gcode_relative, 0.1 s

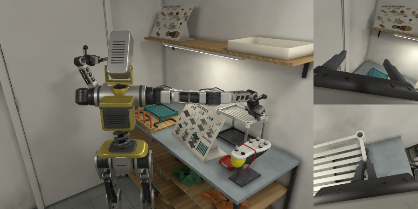R 166 -840 230, 29 -40 -87, -82 -57 -1, 10. L 491 220 575, 90 -43 -7, -43 -90 -7, 110. Base. Camera -1224 -275 914, 92 5 -38, 4 -100 -3

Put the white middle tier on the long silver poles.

T1 G91 G1 X0.6 Y0.3 Z-2.6 A0.0 B0.0 C0.0 S0.3
